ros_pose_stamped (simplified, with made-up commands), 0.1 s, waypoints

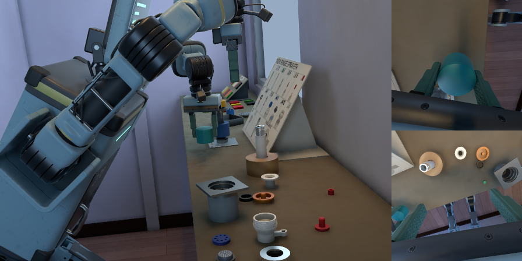R 495 -60 284, 0 0 -100, 0 -100 0, 110. L 384 227 74, -1 0 -100, -99 16 1, 55. Base. Camera 506 -1189 412, -10 97 -22, 99 8 -10
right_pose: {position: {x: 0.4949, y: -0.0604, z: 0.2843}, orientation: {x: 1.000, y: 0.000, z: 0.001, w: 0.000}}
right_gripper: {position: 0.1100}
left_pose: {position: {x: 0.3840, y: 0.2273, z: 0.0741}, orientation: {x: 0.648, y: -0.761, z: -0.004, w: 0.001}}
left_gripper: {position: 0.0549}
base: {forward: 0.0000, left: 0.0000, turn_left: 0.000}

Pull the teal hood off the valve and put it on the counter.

right_pose: {position: {x: 0.4948, y: -0.0605, z: 0.2843}, orientation: {x: 1.000, y: 0.000, z: 0.001, w: 0.000}}
left_pose: {position: {x: 0.3845, y: 0.2280, z: 0.0321}, orientation: {x: 0.577, y: -0.816, z: -0.002, w: 0.002}}
left_gripper: {position: 0.0450}
base: {forward: 0.0002, left: -0.0001, turn_left: 0.000}
